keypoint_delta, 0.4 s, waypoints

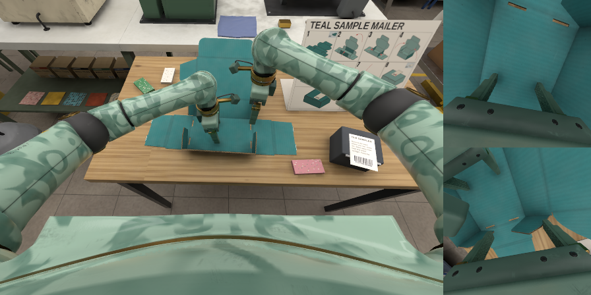R 113 448 394, -1 100 -3, 18 3 98, 103. L -17 522 351, 17 98 0, -1 0 -100, 79. Base. Head 0 62. Camera 1389, 0 88 47, 100 0 0

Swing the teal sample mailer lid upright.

R508499475519476457478517466 L500511500501500499500501499 B500500500 E499500
